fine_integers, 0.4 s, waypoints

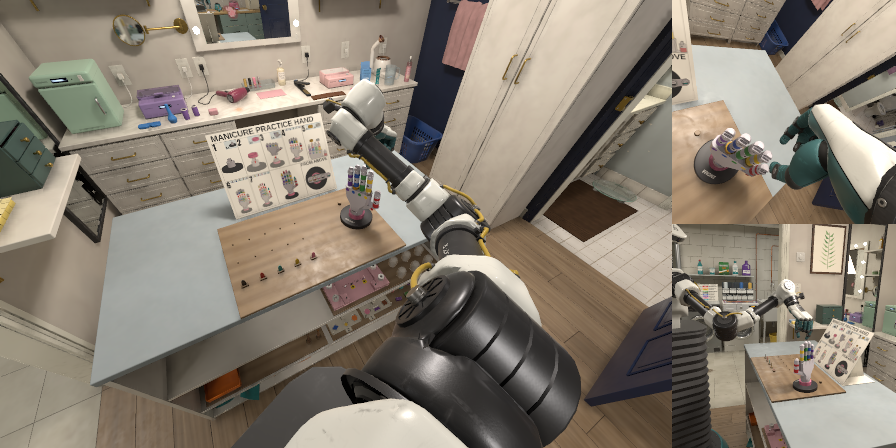R 401 -615 269, -5 0 -100, 19 -98 -1, 16, tips 15 25 124, 15 69 126, 6 43 74, -10 40 66, -21 39 60. Base. Head -48 46. Camera 55 -66 677, 45 -51 -73, -74 -67 1
40085,-61519,26931,-31245,-3018,839,1623,1492,2479,12441,1541,6894,12558,617,4310,7351,-1003,3977,6627,-2146,3924,5980,0,0,0,-8358,7992

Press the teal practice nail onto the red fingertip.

40362,-61699,26754,-31220,-3013,870,1590,1477,2493,12441,1531,6856,12555,658,4271,7293,-1005,3979,6643,-2122,3925,5983,-2299,2321,648,-8331,7992
